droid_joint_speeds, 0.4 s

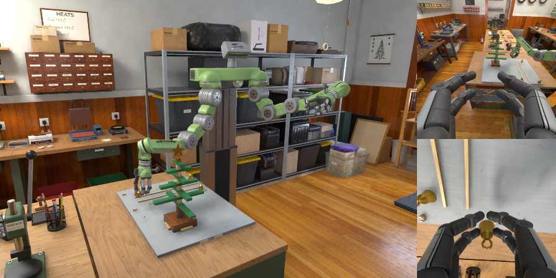R joints 70 23 25 54 36 -115 -40, 261 -726 92, 2 -15 -99, 99 13 0, 3, tips 18 -11 143, 18 8 142, -18 19 146, -18 -19 146. L joints 14 44 57 18 132 -145 82, 631 98 517, 2 -92 -39, -100 -3 0, 38, tips 18 27 147, 18 -27 147, -18 -27 147, -18 27 147. Torso joints 825. Base. Camera 1635 -1133 749, -83 49 -25, 51 86 0

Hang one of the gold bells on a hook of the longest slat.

[-0.02, -0.33, 0.17, 0.35, 0.33, -0.27, -1.03, 0.98, 0.000, 0.000, 0.000, 0.000, 0.000, 0.000, 0.000, 0.000, 0.000, 0.000, 0.000, 0.000, 0.00, 0.00, 0.00, 0.00, 0.00, 0.00, 0.00, 0.70, 0.000, 0.000, 0.000, 0.000, 0.000, 0.000, 0.000, 0.000, 0.000, 0.000, 0.000, 0.000, 0.000, 0.000, 0.000, 0.000]
